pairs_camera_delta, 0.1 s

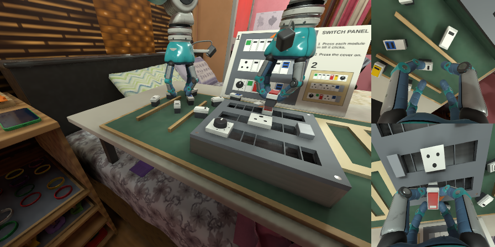R 210 -72 315, 0 86 51, -7 -51 86, 30, tips 0 -22 122, 21 0 122, 0 21 122, -22 0 122. L -17 -101 405, -1 87 49, 81 30 -51, 44, tips 0 29 123, 29 0 123, 0 -29 123, -29 0 123. Camera 204, 0 -87 -50

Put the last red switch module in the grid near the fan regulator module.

R: position x=-46 y=+27 z=-45 rotation rx=-0.3 ry=-5.5 rz=-2.6 grip=-15 thumb thumb_x=+0 thumb_y=+8 thumb_z=-3 index index_x=-13 index_y=+0 index_z=-6 middle middle_x=+0 middle_y=-13 middle_z=-6 ring ring_x=+14 ring_y=+0 ring_z=-6 | L: position x=-9 y=+4 z=+23 rotation rx=+0.4 ry=+4.8 rz=+2.9 grip=+1 thumb thumb_x=+0 thumb_y=+0 thumb_z=+0 index index_x=+0 index_y=+0 index_z=+1 middle middle_x=+0 middle_y=+0 middle_z=+0 ring ring_x=+0 ring_y=+0 ring_z=+0
